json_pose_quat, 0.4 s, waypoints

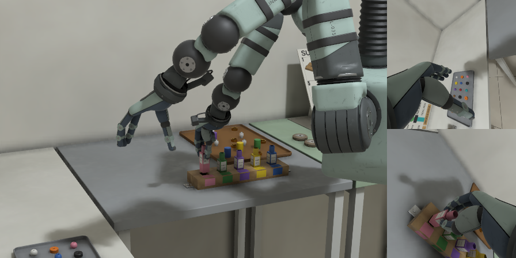R 485 -147 887, 0 1 -100, 71 -70 -1, 15, tips 12 25 104, 20 53 106, 5 53 105, -9 35 47. L 433 289 1053, 0 0 -100, -100 0 0, 81, tips 13 10 103, 18 -89 104, 3 -89 105, -11 -90 102. Base. Camera -109 1373 1444, 36 -89 -29, -92 -38 0
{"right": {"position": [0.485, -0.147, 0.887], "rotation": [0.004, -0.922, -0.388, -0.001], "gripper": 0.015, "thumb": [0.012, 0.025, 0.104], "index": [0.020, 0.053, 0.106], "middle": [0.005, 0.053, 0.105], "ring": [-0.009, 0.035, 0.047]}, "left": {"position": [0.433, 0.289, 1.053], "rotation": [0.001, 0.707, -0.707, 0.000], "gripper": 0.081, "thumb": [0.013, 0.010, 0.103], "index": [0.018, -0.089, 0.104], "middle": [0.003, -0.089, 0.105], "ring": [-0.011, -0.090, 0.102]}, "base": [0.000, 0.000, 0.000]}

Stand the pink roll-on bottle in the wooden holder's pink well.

{"right": {"position": [0.485, -0.149, 0.875], "rotation": [0.003, -0.925, -0.381, -0.001], "gripper": 0.000, "thumb": [0.014, 0.040, 0.100], "index": [0.019, 0.045, 0.103], "middle": [0.005, 0.046, 0.102], "ring": [-0.009, 0.035, 0.048]}}
